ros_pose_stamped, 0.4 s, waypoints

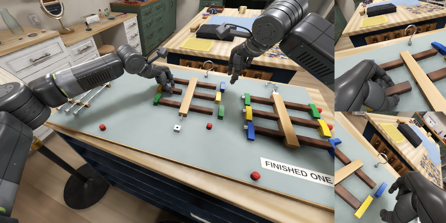R 624 -153 118, 0 0 -100, 100 -1 0, 24, tips 15 19 124, 15 75 125, 6 43 75, -10 40 66, -21 39 59. L 639 67 33, -8 -47 -88, -99 16 1, 11, tips 16 -26 125, 16 -59 126, 7 -45 63, -10 -42 56, -22 -41 51. Base. Camera 159 12 390, 69 11 -72, 14 -99 -2
right_pose: {position: {x: 0.6245, y: -0.1526, z: 0.1176}, orientation: {x: -0.709, y: -0.705, z: 0.000, w: 0.000}}
right_gripper: {position: 0.0245}
right_thumb: {thumb_x: 0.0152, thumb_y: 0.0193, thumb_z: 0.1244}
right_index: {index_x: 0.0152, index_y: 0.0745, index_z: 0.1253}
right_middle: {middle_x: 0.0064, middle_y: 0.0432, middle_z: 0.0746}
right_ring: {ring_x: -0.0099, ring_y: 0.0400, ring_z: 0.0658}
right_little: {little_x: -0.0212, little_y: 0.0386, little_z: 0.0594}
left_pose: {position: {x: 0.6393, y: 0.0673, z: 0.0333}, orientation: {x: 0.630, y: -0.737, z: 0.157, w: 0.188}}
left_gripper: {position: 0.0112}
left_thumb: {thumb_x: 0.0156, thumb_y: -0.0258, thumb_z: 0.1245}
left_index: {index_x: 0.0165, index_y: -0.0595, index_z: 0.1260}
left_middle: {middle_x: 0.0066, middle_y: -0.0446, middle_z: 0.0625}
left_ring: {ring_x: -0.0101, ring_y: -0.0424, ring_z: 0.0561}
left_little: {little_x: -0.0218, little_y: -0.0415, little_z: 0.0510}
base: {forward: 0.0000, left: 0.0000, turn_left: 0.000}

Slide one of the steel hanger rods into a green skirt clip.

right_pose: {position: {x: 0.6244, y: -0.1525, z: 0.1177}, orientation: {x: -0.709, y: -0.705, z: 0.000, w: 0.000}}
right_gripper: {position: 0.0242}
right_thumb: {thumb_x: 0.0153, thumb_y: 0.0197, thumb_z: 0.1246}
right_index: {index_x: 0.0149, index_y: 0.0747, index_z: 0.1256}
right_middle: {middle_x: 0.0064, middle_y: 0.0432, middle_z: 0.0740}
right_ring: {ring_x: -0.0099, ring_y: 0.0400, ring_z: 0.0656}
right_little: {little_x: -0.0210, little_y: 0.0386, little_z: 0.0594}
left_pose: {position: {x: 0.6395, y: 0.0674, z: 0.0587}, orientation: {x: 0.631, y: -0.737, z: 0.155, w: 0.186}}
left_gripper: {position: 0.0282}
left_thumb: {thumb_x: 0.0156, thumb_y: -0.0162, thumb_z: 0.1245}
left_index: {index_x: 0.0152, index_y: -0.0739, index_z: 0.1251}
left_middle: {middle_x: 0.0066, middle_y: -0.0446, middle_z: 0.0679}
left_ring: {ring_x: -0.0101, ring_y: -0.0401, ring_z: 0.0623}
left_little: {little_x: -0.0209, little_y: -0.0393, little_z: 0.0561}
base: {forward: 0.0001, left: -0.0001, turn_left: 0.000}
